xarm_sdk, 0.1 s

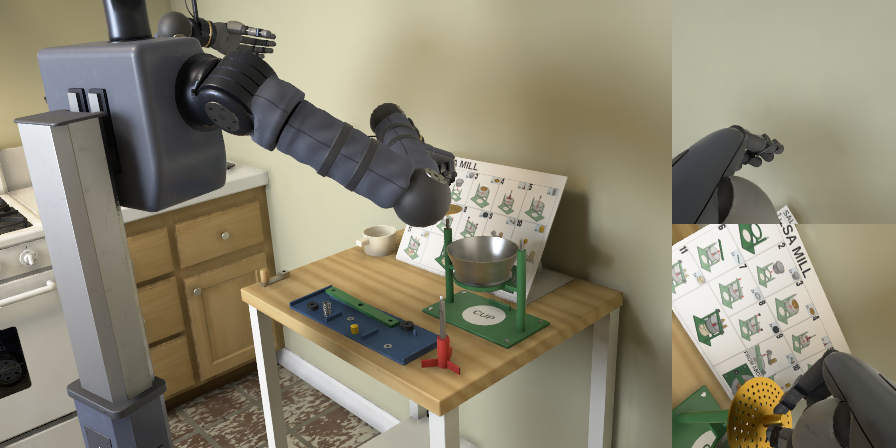R 534 -315 254, -1 -34 -94, 100 -2 0, 1, tips 15 35 124, 16 57 126, 7 45 63, -10 42 56, -22 41 51. L 516 115 610, 59 -79 -19, -77 -62 16, 96, tips 15 12 123, 21 -106 124, 4 -106 125, -13 -107 122, -28 -104 102. Base. Camera -670 -989 693, 74 59 -33, 60 -80 -8
right.set_servo_cartesian([533.7, -315.2, 254.4, -179.8, 19.9, 89.0])
right.set_gripper_position(11)
right.move_thumb(14.6, 34.7, 124.5)
right.move_index(15.9, 56.6, 125.8)
right.move_middle(6.5, 45.2, 62.9)
right.move_ring(-9.9, 42.3, 56.0)
right.move_little(-21.7, 41.3, 51.0)
left.set_servo_cartesian([516.3, 115.2, 610.5, 139.8, -75.8, -12.1])
left.set_gripper_position(850)
left.move_thumb(15.0, 12.0, 123.1)
left.move_index(21.1, -105.7, 124.2)
left.move_middle(4.0, -106.2, 125.3)
left.move_ring(-12.6, -106.9, 121.5)
left.move_little(-28.2, -104.4, 102.2)
base.move(0.0, 0.0, 0.0)

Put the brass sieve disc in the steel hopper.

right.set_servo_cartesian([527.9, -365.4, 249.0, -179.9, 19.9, 79.9])
right.set_gripper_position(3)
right.move_thumb(15.8, 44.2, 122.2)
right.move_index(17.4, 47.0, 122.7)
right.move_ring(-10.2, 41.7, 56.1)
right.move_little(-21.2, 41.0, 51.8)
left.set_servo_cartesian([516.3, 115.5, 610.5, 139.8, -75.8, -12.1])
base.move(0.2, 0.0, 0.0)
